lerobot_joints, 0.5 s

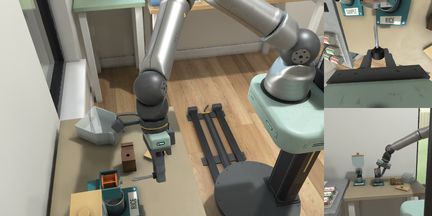R joints 23 56 66 102 138 -43 48, 526 275 127, -1 41 -91, 9 -91 -41, 32. Torso joints 523. Camera 589 720 752, -12 -73 -67, -98 17 -1
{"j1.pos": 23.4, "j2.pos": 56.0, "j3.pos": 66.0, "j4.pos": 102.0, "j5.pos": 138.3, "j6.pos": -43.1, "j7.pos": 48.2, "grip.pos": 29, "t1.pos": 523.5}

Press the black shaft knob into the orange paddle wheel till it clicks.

{"j1.pos": 22.7, "j2.pos": 56.3, "j3.pos": 65.3, "j4.pos": 99.6, "j5.pos": 139.7, "j6.pos": -42.8, "j7.pos": 51.2, "grip.pos": 18, "t1.pos": 523.5}
